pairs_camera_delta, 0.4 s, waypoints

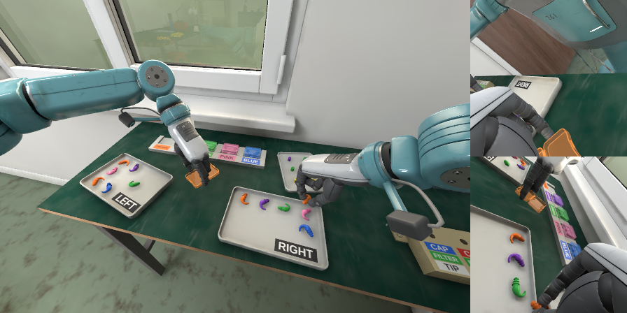R 155 88 349, 0 74 67, -63 -52 58, 0, tips 16 37 124, 16 57 125, 7 44 66. L -93 47 412, 1 75 67, -73 -45 52, 31, tips 14 -13 124, 15 -74 126, 7 -44 65. Base. Camera 358, 0 -74 -67

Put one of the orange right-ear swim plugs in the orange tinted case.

R: position x=+0 y=+0 z=+0 thumb thumb_x=+1 thumb_y=+5 thumb_z=-2 index index_x=+1 index_y=-4 index_z=-1 middle middle_x=+0 middle_y=+0 middle_z=+0 | L: position x=+0 y=+7 z=+8 rotation rx=+0.1 ry=-0.2 rz=+0.3 grip=-15 thumb thumb_x=+0 thumb_y=-6 thumb_z=+0 index index_x=+0 index_y=+6 index_z=-1 middle middle_x=+0 middle_y=+0 middle_z=+0
